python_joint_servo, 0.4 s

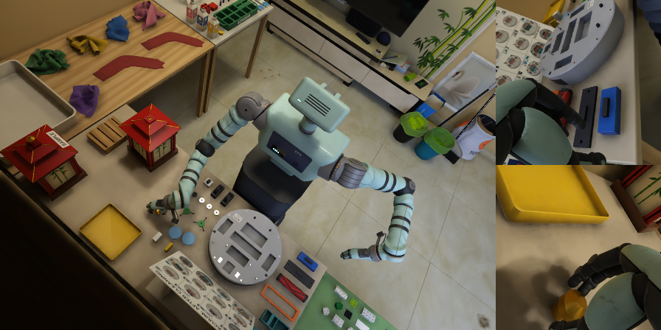R joints 30 21 -18 85 30 -118 120, 526 -296 23, 0 1 -100, 47 -88 0, 37, tips 12 15 105, 20 65 106, 5 64 105. L joints -53 53 46 121 132 -84 -43, 174 466 159, 0 -1 -100, -64 77 -1, 18, tips 13 -18 104, 13 -60 106, 5 -37 63. Torso joints 265. Base. Camera 821 82 1320, -51 -15 -85, -59 77 22
right.servo_j([0.526, 0.358, -0.308, 1.476, 0.521, -2.056, 2.092])
right.gripper.move(0.037)
right.move_thumb(0.012, 0.015, 0.105)
right.move_index(0.020, 0.065, 0.106)
right.move_middle(0.005, 0.064, 0.105)
left.servo_j([-0.922, 0.929, 0.804, 2.116, 2.297, -1.467, -0.751])
left.gripper.move(0.018)
left.move_thumb(0.013, -0.018, 0.104)
left.move_index(0.013, -0.060, 0.106)
left.move_middle(0.005, -0.037, 0.063)
torso.move(0.265)
base.move(0.000, 0.000, 0.000)

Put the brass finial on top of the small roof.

right.servo_j([0.525, 0.359, -0.306, 1.479, 0.522, -2.057, 2.091])
right.gripper.move(0.022)
right.move_thumb(0.013, 0.024, 0.105)
right.move_index(0.018, 0.059, 0.106)
right.move_middle(0.003, 0.058, 0.106)
left.move_thumb(0.013, -0.018, 0.105)
left.move_index(0.013, -0.061, 0.106)
